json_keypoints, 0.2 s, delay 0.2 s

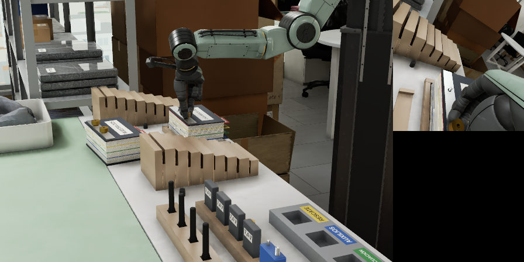R 355 -479 108, 0 -1 -100, -95 -32 0, 14, tips 15 39 147, 31 70 149, 8 76 150, -13 52 67. Base. Camera 1785 358 583, -83 -46 -31, -48 87 -1
{"arm": {"points": [355.1, -478.1, 227.8, 371.1, -473.4, 107.8, 338.6, -484.6, 107.9], "thumb": [15.1, 39.5, 147.3], "index": [31.2, 70.1, 148.7], "middle": [8.4, 75.8, 149.9], "ring": [-13.4, 52.1, 67.5]}, "base": [0.0, 0.0, 0.000]}

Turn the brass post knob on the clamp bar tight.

{"arm": {"points": [353.0, -477.2, 228.0, 370.5, -470.7, 108.0, 335.1, -482.4, 108.0], "thumb": [15.1, 38.6, 147.3], "index": [30.8, 72.2, 148.7], "middle": [8.6, 77.7, 150.1], "ring": [-13.4, 51.4, 67.4]}, "base": [0.3, 0.0, 0.000]}
